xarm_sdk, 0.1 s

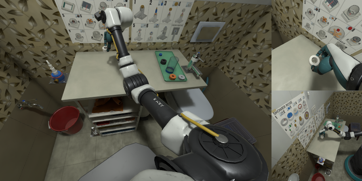R 709 -252 137, 5 30 -95, 99 -15 0, 23, tips 15 21 124, 15 73 125, 6 45 63, -10 42 56, -22 42 51. Base. Head -34 45. Camera 125 -49 474, 48 -39 -78, -55 -83 8
arm.set_servo_cartesian([708.7, -252.0, 137.4, -180.0, -17.8, 81.3])
arm.set_gripper_position(204)
arm.move_thumb(15.1, 20.7, 124.4)
arm.move_index(14.7, 72.9, 125.2)
arm.move_middle(6.3, 44.7, 62.5)
arm.move_ring(-10.4, 42.4, 55.8)
arm.move_little(-22.1, 42.3, 50.6)
base.move(0.0, 0.0, 0.0)
head.move(-34.0, 45.1)

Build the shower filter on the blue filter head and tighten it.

arm.set_servo_cartesian([715.3, -193.5, 143.9, -180.0, -18.1, 87.8])
arm.set_gripper_position(72)
arm.move_thumb(16.1, 35.5, 121.4)
arm.move_index(16.8, 58.1, 122.3)
arm.move_middle(6.3, 44.3, 62.7)
arm.move_ring(-10.1, 42.3, 56.0)
arm.move_little(-21.7, 42.3, 50.4)
base.move(0.0, -0.3, 0.0)
